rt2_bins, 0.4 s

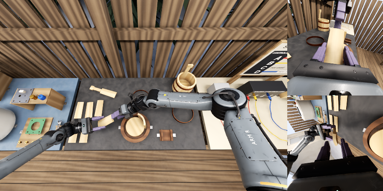R 385 167 1030, -22 78 -59, 16 -56 -81, 36. L 360 263 971, 26 -96 -12, -97 -26 0, 55. Base. Head 0 66. Camera 219 0 1713, 41 0 -91, 0 -100 0

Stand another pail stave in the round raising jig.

0 126 136 122 128 130 128 156 128 128 128 128 128 128 132 128 128 128 128 128
